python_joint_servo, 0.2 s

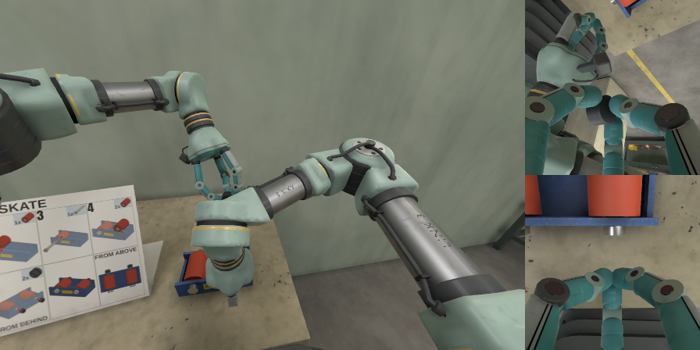R joints 104 8 -93 124 -120 103 22, 352 22 93, 17 1 -98, -47 -88 -9, 0, tips 0 -8 147, 6 4 147, -7 4 147. L joints 124 17 -112 72 -61 114 9, 450 22 287, -43 -31 -85, 90 -13 -41, 14, tips 0 6 146, 18 -9 146, -17 -9 146. Torso joints 312. Base. Camera 117 -18 514, 87 -10 -48, -12 -99 0
right.servo_j([1.820, 0.140, -1.628, 2.167, -2.101, 1.791, 0.389])
right.gripper.move(0.000)
right.move_thumb(0.000, -0.008, 0.147)
right.move_index(0.006, 0.004, 0.147)
right.move_middle(-0.007, 0.004, 0.147)
left.servo_j([2.169, 0.291, -1.960, 1.249, -1.073, 1.988, 0.151])
left.gripper.move(0.014)
left.move_thumb(0.000, 0.006, 0.146)
left.move_index(0.018, -0.009, 0.146)
left.move_middle(-0.017, -0.009, 0.146)
torso.move(0.312)
base.move(0.000, 0.000, 0.000)

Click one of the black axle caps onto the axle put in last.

right.servo_j([1.821, 0.133, -1.629, 2.161, -2.100, 1.793, 0.389])
right.move_thumb(0.000, -0.004, 0.145)
right.move_index(0.001, 0.002, 0.144)
right.move_middle(-0.002, 0.000, 0.144)
left.servo_j([2.170, 0.297, -1.960, 1.254, -1.072, 1.986, 0.150])
left.gripper.move(0.000)
left.move_thumb(0.000, -0.003, 0.141)
left.move_index(0.000, -0.003, 0.137)
left.move_middle(0.001, -0.002, 0.137)
base.move(0.000, -0.004, 0.001)
